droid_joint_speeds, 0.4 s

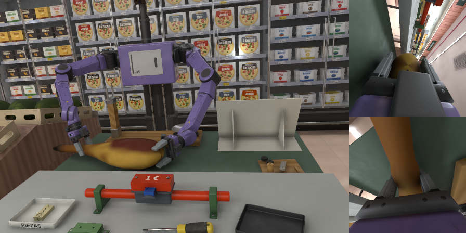R joints 81 52 67 85 87 54 119, 534 -256 839, 9 29 -95, -96 29 0, 59. L joints 66 33 61 64 -97 45 74, 676 157 868, 84 -53 -14, 12 -7 99, 77. Torso joints 840. Base. Camera 1749 457 1383, -94 -18 -29, -16 98 -9

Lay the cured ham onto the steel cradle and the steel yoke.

[0.00, 0.00, 0.00, 0.00, 0.00, 0.00, 0.00, 0.46, -0.01, -0.01, 0.02, 0.03, 0.05, 0.00, -0.07, 0.18, 0.000, 0.000, 0.000, 0.000]
